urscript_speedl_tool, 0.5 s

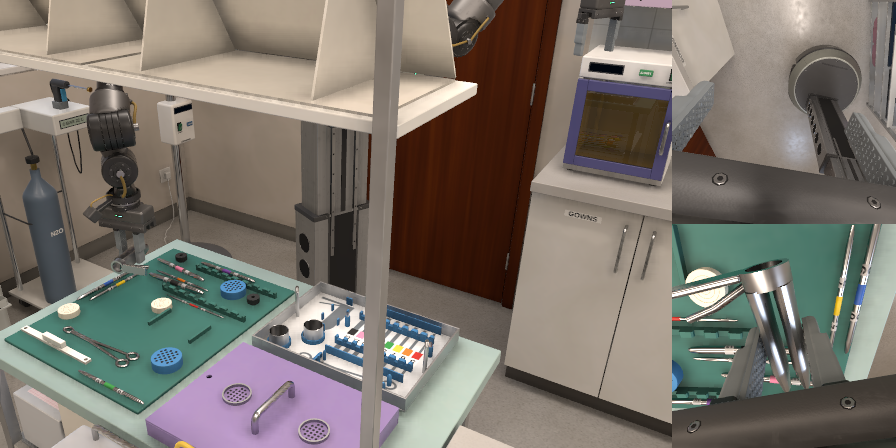R -442 652 1187, 0 100 -1, -96 0 29, 31. L 630 249 1522, 0 100 0, -83 0 -56, 110. Base. Camera 760, 1 43 90, 100 -1 0

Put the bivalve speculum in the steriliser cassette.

speedl(in_tool([-0.008, -0.200, -0.005, 0.00, 0.00, -1.25]), a=5) # right
rq_move(205) # right
speedl(in_tool([0.000, 0.000, 0.000, 0.00, 0.00, 0.00]), a=5) # left
rq_move(0) # left
set_base([0.000, 0.000, 0.000])
